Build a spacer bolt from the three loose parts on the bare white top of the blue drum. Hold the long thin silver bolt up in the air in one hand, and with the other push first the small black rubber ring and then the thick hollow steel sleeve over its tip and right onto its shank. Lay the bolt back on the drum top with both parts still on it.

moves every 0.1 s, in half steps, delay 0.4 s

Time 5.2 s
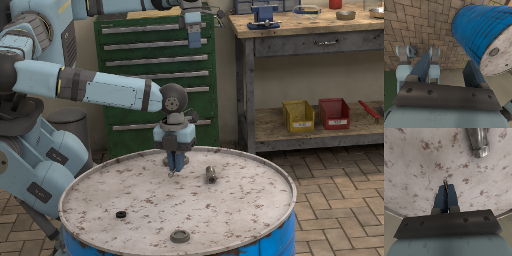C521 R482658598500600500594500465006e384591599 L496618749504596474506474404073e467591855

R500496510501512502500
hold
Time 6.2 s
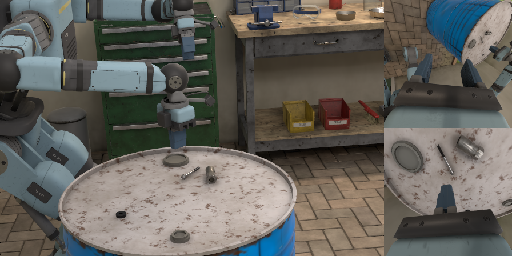C521 R484652613501600501565500424010e385590599 L491620735508585448508448415063e466601855

R522528521498478501500
R510514510500488500500
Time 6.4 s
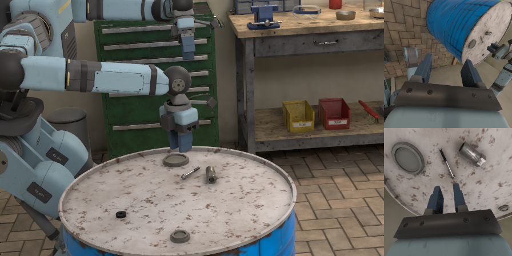C521 R485654615501600501571500429024e387590599 L491620735508585448507448415063e466601855

hold
hold
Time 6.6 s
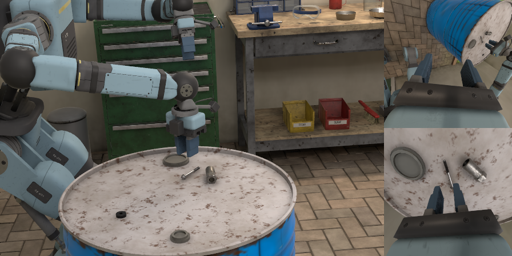C521 R490659619500600500580500440024e393589600 L491620735508585448507448415063e466601855

hold
R500506500
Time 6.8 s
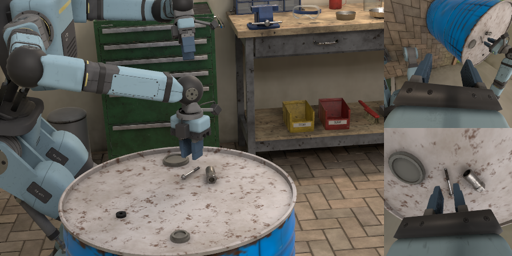C521 R492662621499600500584500446024e397589601 L491620735508585448507448415063e466601855

R500516500499502498495
R501530502
R501538502500500500495
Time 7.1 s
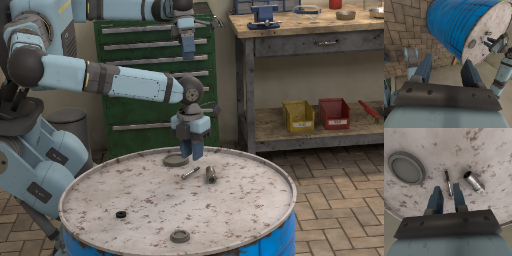C521 R492662621500600500585500447024e397589601 L491620735508585448508448415063e466601855

R500538500
R500532500
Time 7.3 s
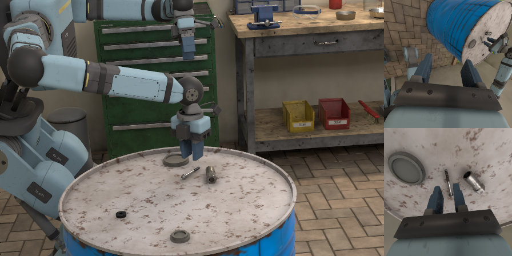C521 R492662621500600500585500447024e397589601 L491620735508585448508448415063e466601855

R500522500
R500510500
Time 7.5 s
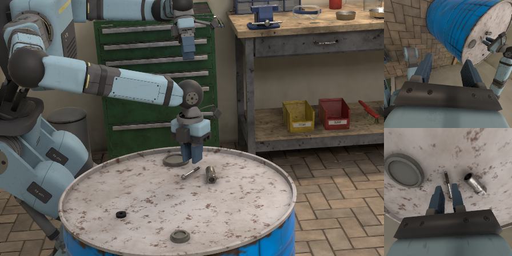C521 R492666621500600500584500446019e398590602 L491620735508585448507448415063e466601855

hold
hold
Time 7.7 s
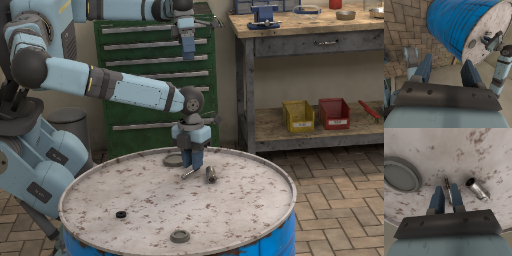C521 R492670621500600500584500446018e399590602 L491620735508585448508448415063e466601855

R500500500502500499482
hold
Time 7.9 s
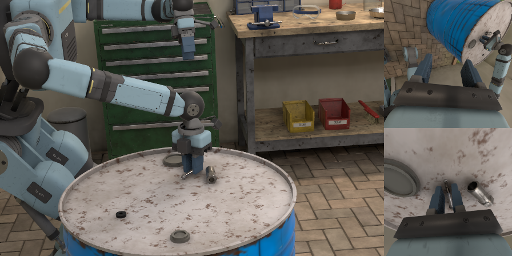C521 R492673621500600500584500446018e400591602 L491620735508585448507448415063e466601855

hold
hold
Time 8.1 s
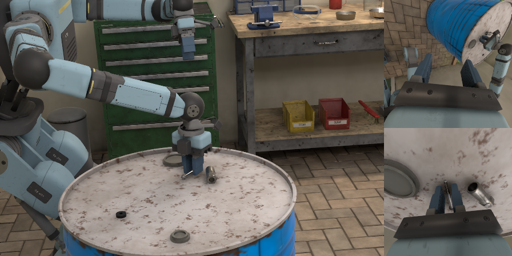C521 R492673621500600500584500446018e400591602 L491620735508585448507448415063e466601855

hold
hold
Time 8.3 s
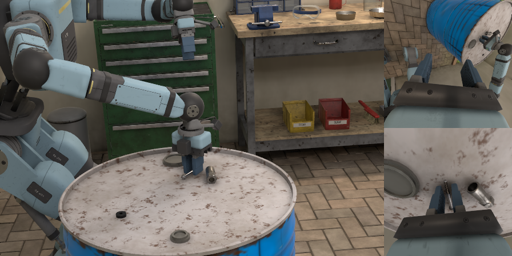C521 R492673621501600500584500446008e400591602 L491620735508585448507448415063e466601855

hold
hold
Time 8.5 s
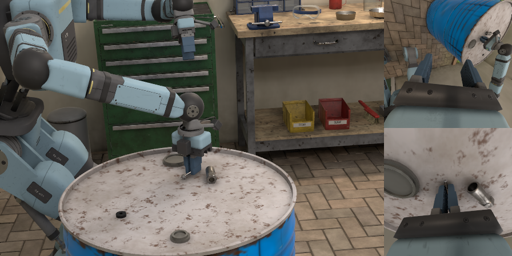C521 R492673621501600500584500446006e400591602 L491620735508585448508448415063e466601855

R500486503500504500500 L498502494494500499497
R499470508500510500500 L495502484490500497500
R498452514500526500500 L490504472483498498500
R498440517500542500500 L486506463478498497493
R497440525500554500500e489486499 L485508458473498496500
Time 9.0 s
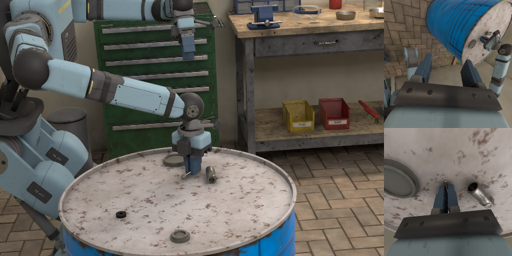C521 R492673621500600500584500446006e400591602 L491620735508585448507447415063e466601855

R498446532502562499500e490486497 L485508456471496495496
R495452542502566499500e497490500 L485508453469496497500
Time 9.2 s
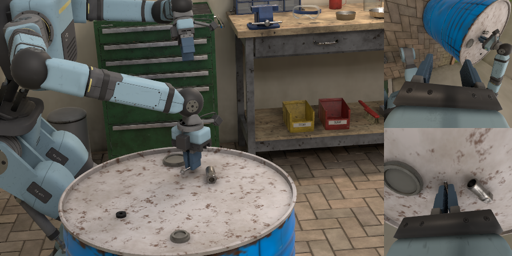C521 R492669622501600500581500441006e399591602 L491621733509582444507443418060e466603855

R494458551500568500500 L484508454471498495497
R495462555500568500500 L485508456471498495500
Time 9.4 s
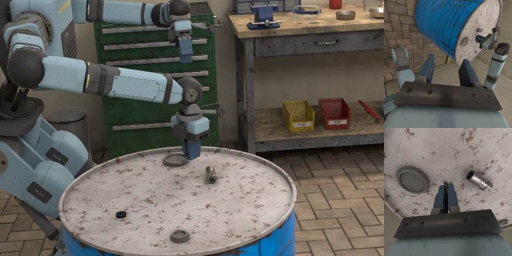C521 R491662624501600500569499427006e397590601 L489621728510577437507436424053e466606854

R494462556502568499500 L485508456471498495496
R494462556502566499500 L485508456471498495500
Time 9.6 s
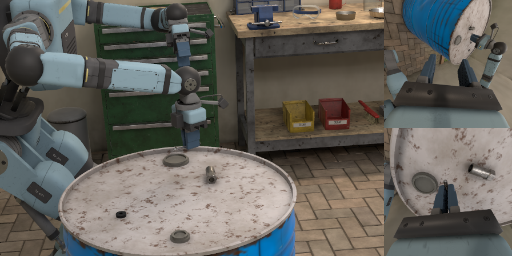C521 R491656629502600501549500413006e396588601 L487622723512569428507427432049e465611853

R495462555500566497500 L482506455471496495497
R495460555499568498500 L483506457469496497500
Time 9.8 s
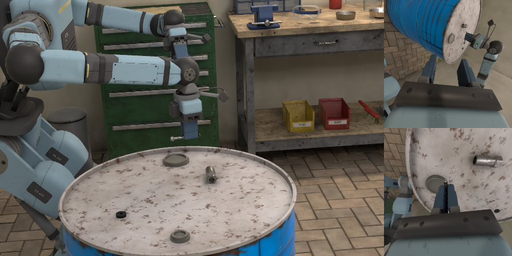C521 R490651634502600500524499403006e396587601 L485623718514560421507420440046e464616852

R494462556500568500500e518482506 L486506457471498495496
R494462556500568500500e522480508 L493504457471498495500
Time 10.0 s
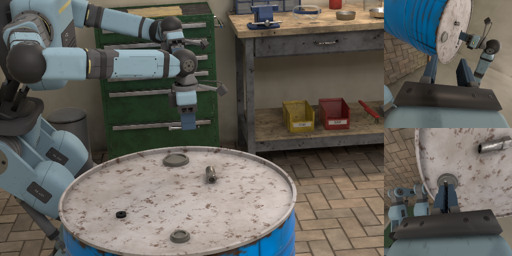C521 R490647641503600500499500400006e397587602 L484624713516551415506414449042e463622849

R495460555500568500500e526484510 L499498454471496495497
R494462553499568498500e527482512 L505496455471496495500
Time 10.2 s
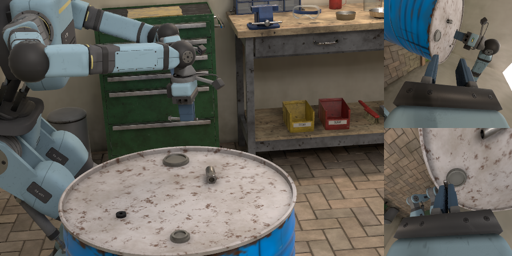C521 R489642648504600498467499405006e400586602 L481625707518538409505408462039e459631845

R492464555499566498500e528480513 L508496455471498495500
R494464553500564500500e528480513 L508496463473498496500
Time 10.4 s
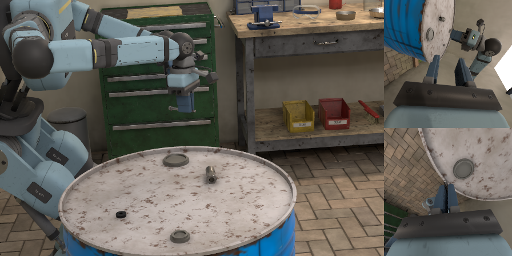C521 R489639653503600498450500414006e401584603 L480625703518530406504405470035e458634844

R495466548500560500500e531482516 L508496471480498498500
R496474537500546500500e523484513 L506498482489498499500
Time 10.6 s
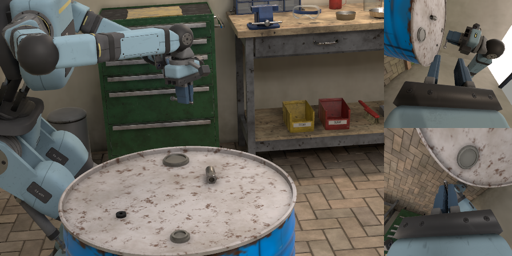C521 R488634659503600496429500430006e403583604 L481625698520519404503402481032e455640839

R496484524500528500500 L503498490493498498500
R499492511500514500500
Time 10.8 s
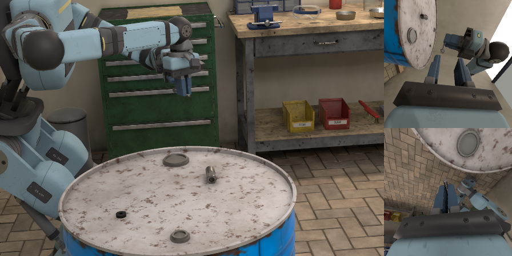C521 R487630665503600495414500449006e406580605 L481625693521508403501400492032e452644835

L500502500500500500500
R500500500
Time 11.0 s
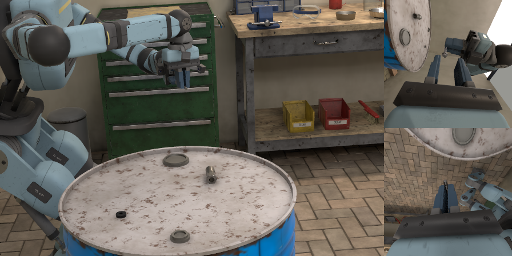C521 R487626670502600495405500469006e410578607 L482624691522502402501400498032e450646831

hold
hold
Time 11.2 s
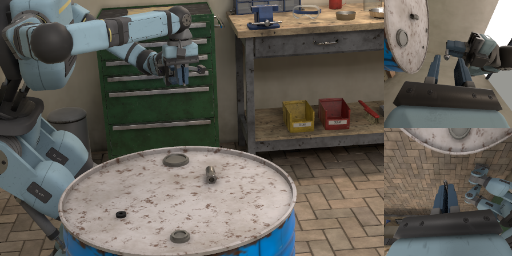C521 R486625672501600494403500477006e411577608 L482624690522500403500400500032e450648830

L502500496
L504500489500500500494
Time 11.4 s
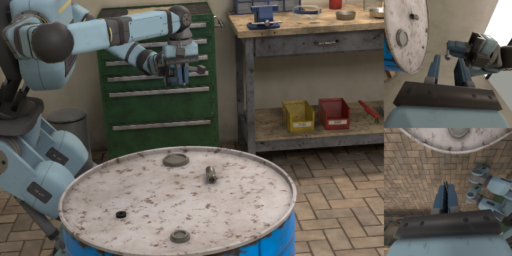C521 R486625672501600494402500478006e412577608 L482624690522500402500400500032e449648830

L503500482
L504500476500500500494
L506500475
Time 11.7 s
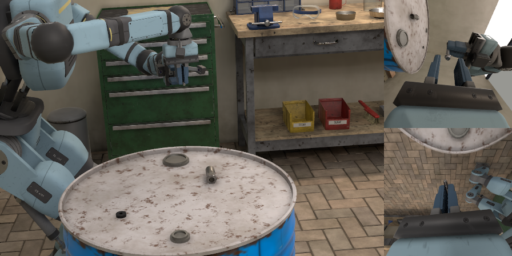C521 R486625672501600494402500478006e412577608 L482624690522500402500400500032e449648830

L507498479
L504500486
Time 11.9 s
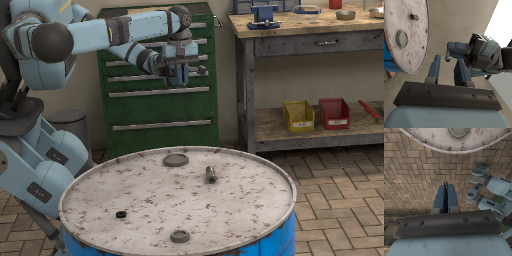C521 R486625672501600494402500478006e412577608 L483624688522500402500400500026e450647829

L501500492
hold
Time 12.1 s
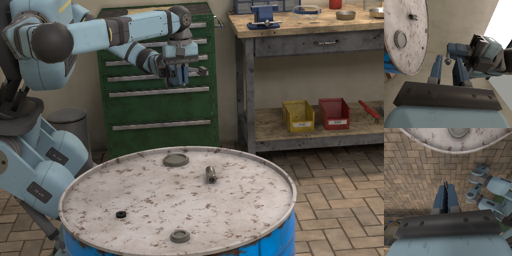C521 R486625672501600494402500478006e412577608 L483624686522500402500400500025e450646826

hold
L500500500500500500475
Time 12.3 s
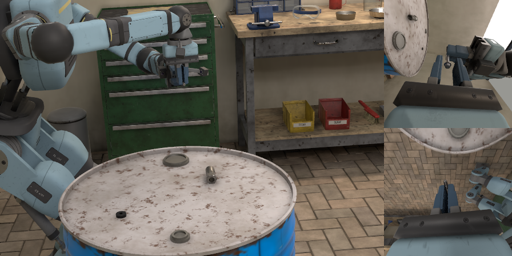C521 R486625672501600494402500478006e412577608 L484624683522500402500400500025e450644824

hold
hold
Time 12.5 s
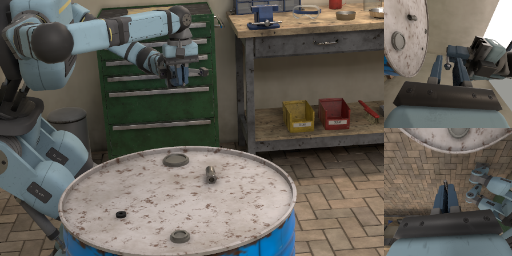C521 R486625672501600494402500478006e412577608 L484624683522500402500400500025e450644823

hold
hold
hold
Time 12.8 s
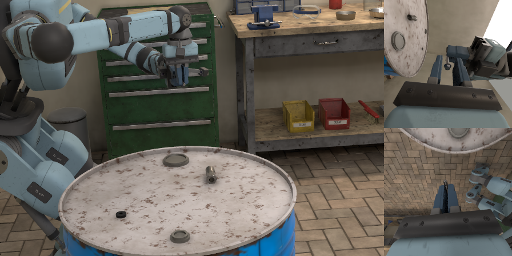C521 R486625672501600494402500478006e412577608 L484624683522500402500400500025e450644823

R500500500500500500518
hold
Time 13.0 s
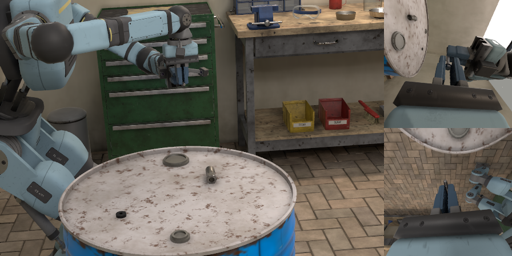C521 R486625672501600495402500478006e412577608 L484624683522500402500400500014e450644823

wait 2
R499494498
R499482496
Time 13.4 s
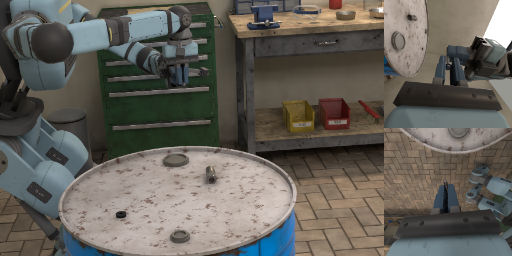C521 R486625672501600495402500478009e412577608 L484624683522500402500400500014e450644823

R495472484500500500503
R486466463
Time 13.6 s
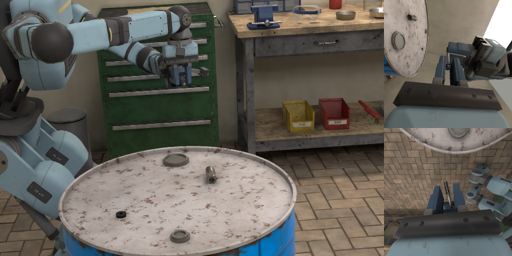C521 R486625672501600495402500478024e412577608 L484624683522500402500400500014e450644823

R480476439
R474498419 L499500498
